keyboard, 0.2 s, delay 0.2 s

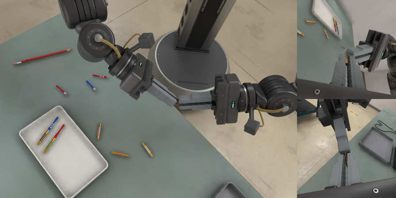R 108 492 231, 83 40 -39, -14 -53 -84, 6. L 142 495 225, -97 25 -2, -22 -81 55, 6. Camera 636, 10 90 42, 99 -11 0

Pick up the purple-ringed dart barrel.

R> f1 z15 L> x5
